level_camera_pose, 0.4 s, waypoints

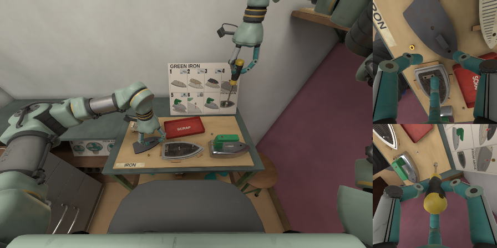R 203 223 489, 0 100 0, 79 0 61, 25, tips 0 -20 145, 18 10 144, -17 10 144. L -154 478 336, 0 100 0, -33 0 95, 57, tips 0 44 147, 28 -16 146, -29 -17 146. Base. Camera 559, 0 75 67, 100 0 0
R551556372500600500579500561025t500500500i500500500m500500500 L462619334500600500467500595057t500500500i500500500m500500500 B500500500

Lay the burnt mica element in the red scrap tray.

R551556372500600500579500561010t500520490i463483469m538485471 L466619332500600500476500597032t500480500i492504500m509505500
